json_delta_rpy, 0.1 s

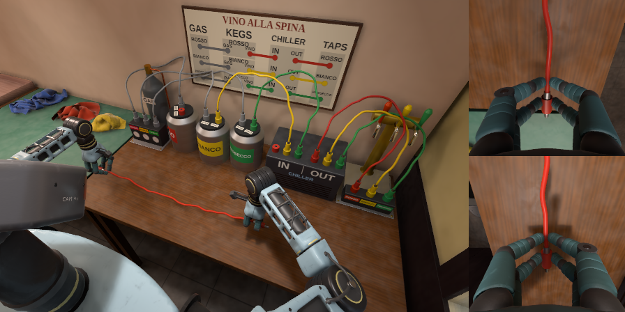R 469 -157 70, 1 3 -100, 100 0 1, 4, tips 18 -11 129, 19 9 130, -19 13 131, -19 -14 131. L 467 501 71, 0 -3 -100, -100 -2 0, 3, tips 19 11 128, 19 -9 127, -19 -13 129, -19 13 129. Base. Camera 48 -255 806, 66 27 -70, 37 -93 -1

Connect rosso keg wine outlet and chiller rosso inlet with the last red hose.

{"right": {"position": {"x": 5.3, "y": -0.1, "z": 13.3}, "rotation": {"roll": 4.1, "pitch": -1.5, "yaw": -2.4}, "grip": 0.00}, "left": {"position": {"x": 8.1, "y": -6.7, "z": 16.1}, "rotation": {"roll": -4.3, "pitch": -0.7, "yaw": 2.3}, "grip": 0.00}}
